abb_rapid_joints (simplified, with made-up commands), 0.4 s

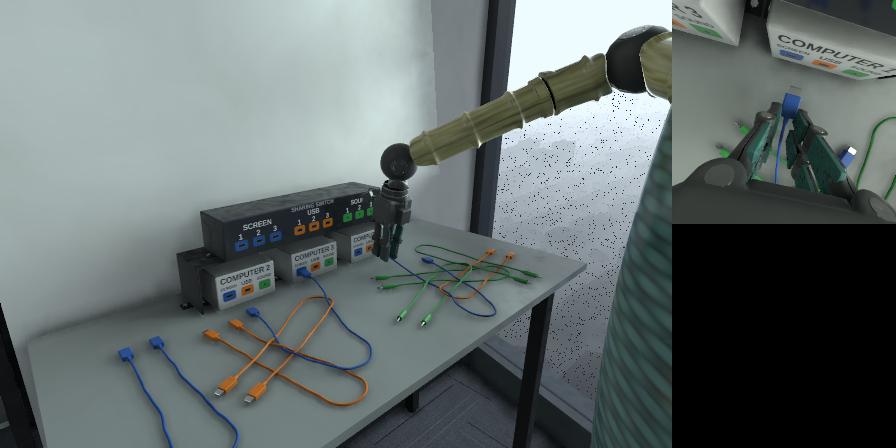R joints 110 42 51 95 -84 -57 43, 830 -260 55, 17 2 -99, 9 -100 0, 18. Torso joints 621. Camera 79 353 430, 81 -50 -30, -53 -85 -2
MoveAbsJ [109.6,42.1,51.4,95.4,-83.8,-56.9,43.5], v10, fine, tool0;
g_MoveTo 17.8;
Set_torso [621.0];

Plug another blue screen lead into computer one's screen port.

MoveAbsJ [107.5,40.0,51.7,92.9,-85.2,-54.6,42.2], v80, fine, tool0;
g_MoveTo 0.0;
